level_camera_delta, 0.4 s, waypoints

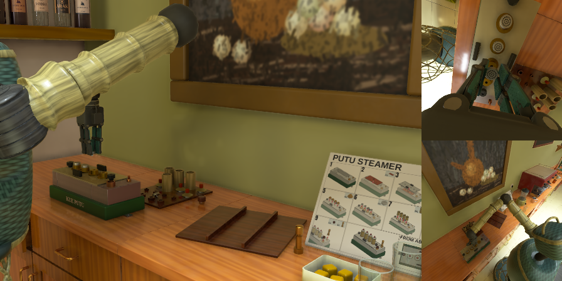R -418 336 1601, 0 100 0, 67 0 74, 23. Base. Camera 536, 0 19 98, 100 -1 0

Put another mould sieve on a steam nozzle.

R500511500500500500495 B500500500
